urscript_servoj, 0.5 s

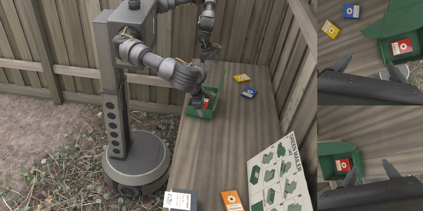R joints 96 39 -122 124 -48 -24 -12, 466 -210 962, 26 20 -94, 0 -98 -21, 70. L joints 100 24 -116 122 -68 -20 -29, 485 172 1006, 29 -1 -96, -55 -82 -16, 100. Torso joints 840. Base. Camera 454 -1369 1948, -15 75 -65, 98 20 1
servoj([1.6703, 0.6787, -2.1295, 2.1615, -0.8430, -0.4241, -0.2089]) # right
rq_move(92) # right
servoj([1.7502, 0.4183, -2.0186, 2.1363, -1.1847, -0.3494, -0.5033]) # left
rq_move(23) # left
set_torso([0.840])
set_base([0.000, 0.000, 0.0000])

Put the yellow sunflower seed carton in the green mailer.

servoj([1.6686, 0.6802, -2.1295, 2.1569, -0.8410, -0.4211, -0.2140]) # right
servoj([1.6114, 0.6920, -2.0583, 1.9555, -0.9844, -0.6239, -0.4176]) # left
set_base([0.000, 0.000, 0.0001])
